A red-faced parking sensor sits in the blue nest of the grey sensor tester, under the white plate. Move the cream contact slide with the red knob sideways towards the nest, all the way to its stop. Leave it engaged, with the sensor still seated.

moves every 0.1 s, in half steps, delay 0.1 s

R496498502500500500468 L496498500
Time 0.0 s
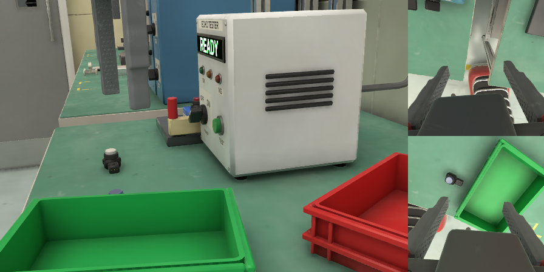C517 R480522354500600500547500412080e432460361 L454504505500600500548500412080e405428496

R505502518502504496500e500510500
R516510545505508490500e498524498
R524518577507512482500e489546487
R524524607511514475500e477562483
R517522629514514473500
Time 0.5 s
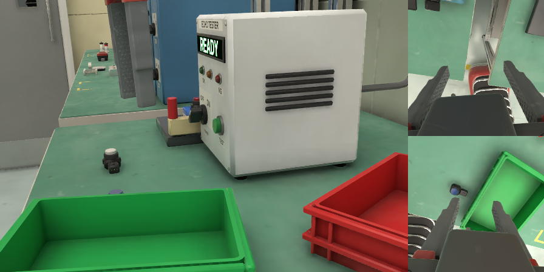C517 R484525363507600502543499410048e430465359 L454504505500600500548500412080e405428496

R506516643516514473500
R498510648513512477500
R494506646511512481500
R490506646509510486500
R490504646507510488500e498520576
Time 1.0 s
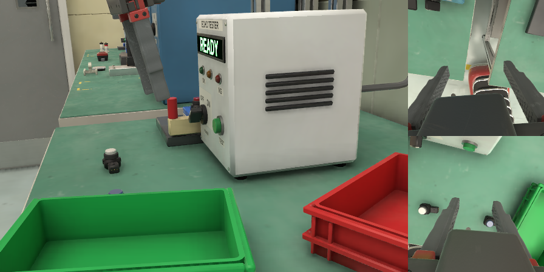C517 R484528391523597508535499406048e426474365 L454504505500600500548500412080e405428496

R490506642505510490500e501516586
R488508642505510490500e499516596
R488510642505508490500
R488514642505508490500
R491516628503508490500
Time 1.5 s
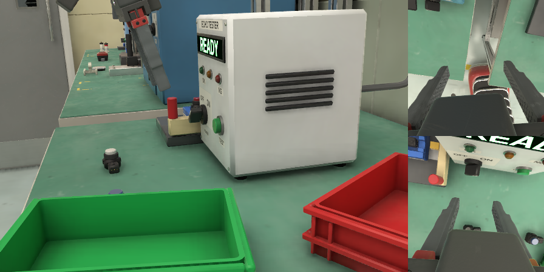C517 R483530419530595509528500404048e425477383 L454504505500600500548500412080e405428496

R496518606503508488500
R498514574503506490500
R498510542
R499502518
hold
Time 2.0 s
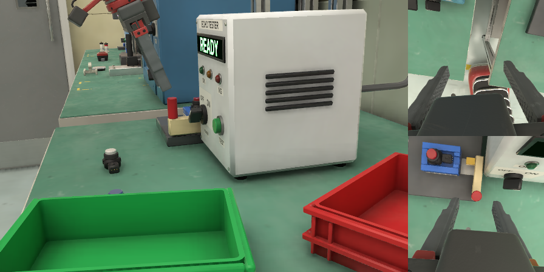C517 R482533434535593509525500403048e423480395 L454504506500600500548500412080e405428496

hold
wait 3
R496496498
R496494498
hold
hold
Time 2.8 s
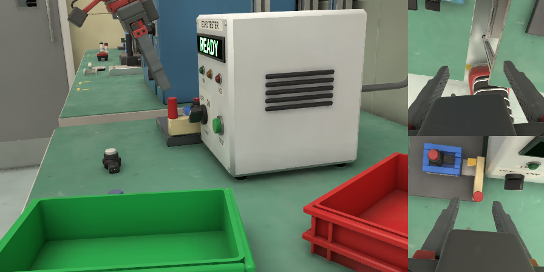C517 R482533434535593509525500403048e423480395 L454504505500600500548500412080e405428496

hold
R500500500
R506518498
R516538501
R520556501
R522560503
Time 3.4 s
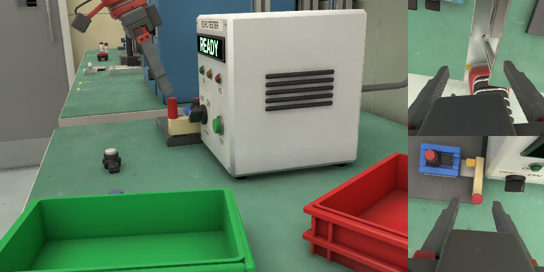C517 R484538434535593509525500403048e423482396 L454504505500600500548500412080e405428496

R518550501
R510534501500500498460
R504518502500500498460
R500506506500500498460
R495500512500500498470
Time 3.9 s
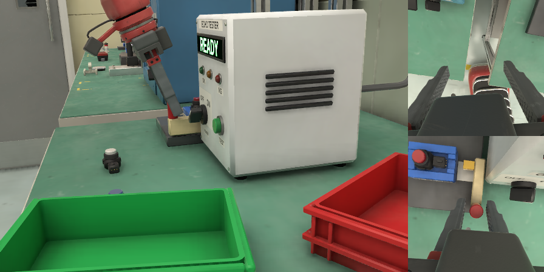C517 R487545435535593509525500403023e423485399 L454504505500600500548500412080e405428496

R493498524
R490498536
R487498549
R485498559
R482498571
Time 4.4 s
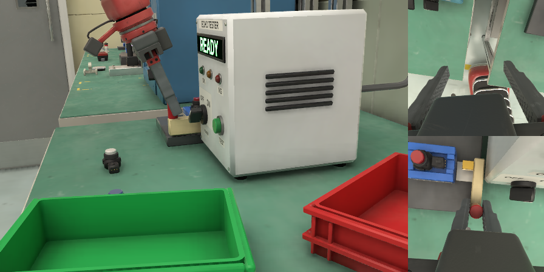C517 R487545436535593508523499403017e423485402 L454504504500600500547500412080e405428496

R482498569
R483498561
R487498547
hold
R490498530
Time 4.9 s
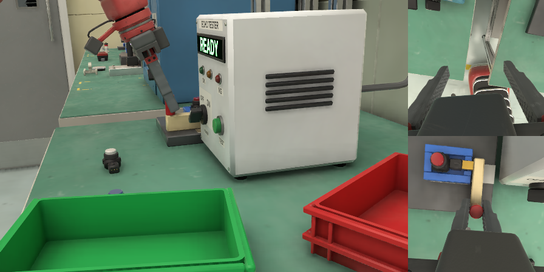C517 R486545442535593507523499403017e422485407 L454504505500600500548500412080e405428496

hold
hold
hold
R493498518
R495498510502496500540
R494494508502496500540
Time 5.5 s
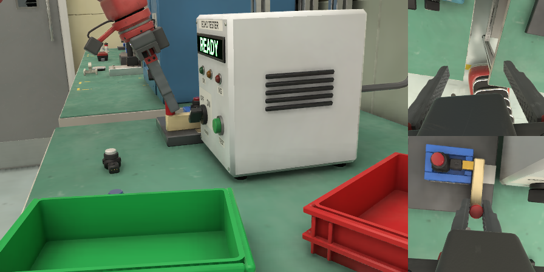C517 R486545442536593508523499403017e422485406 L454504505500600500548500412080e405428496

R490484507502498500540
R484462493500500500540
R477436485502500500534
R467412484502500500500
R461400482e510450462 L496496496
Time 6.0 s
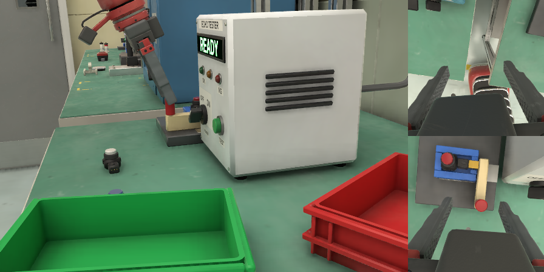C517 R482537442536593509524500403080e422483402 L454504505500600500547500412080e405428496

R462406490e510438468
R466422496e509446480 L494498504e504502500
R476450499
R486472499
hold
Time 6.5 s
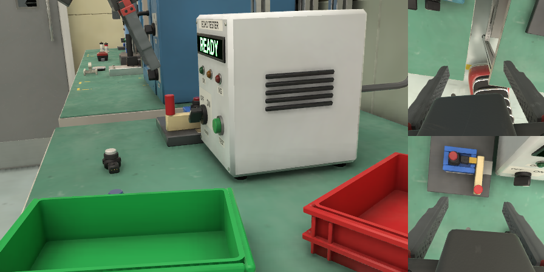C517 R477523441536593509524500403080e423474397 L453504505500600500548500412080e405428496

hold
hold
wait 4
R498498502
hold
hold
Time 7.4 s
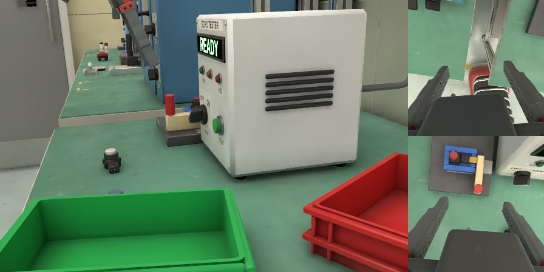C517 R477523441535593509525500403080e423474397 L453504505500600500548500412080e405428496

hold
hold
hold
hold
hold
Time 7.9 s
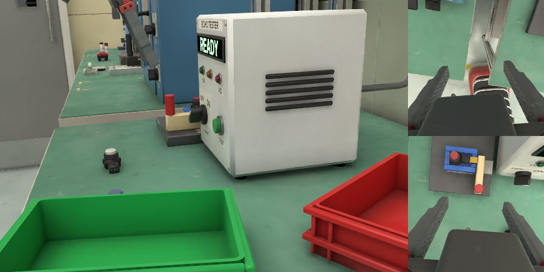C517 R477523441535593509525500403080e423474397 L453504506500600500548500412080e405428496

hold
hold
hold
hold
hold
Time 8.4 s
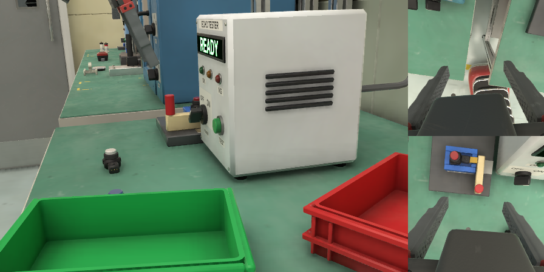C517 R477523441535593509525500403080e423474397 L453504506500600500548500412080e405428496

done
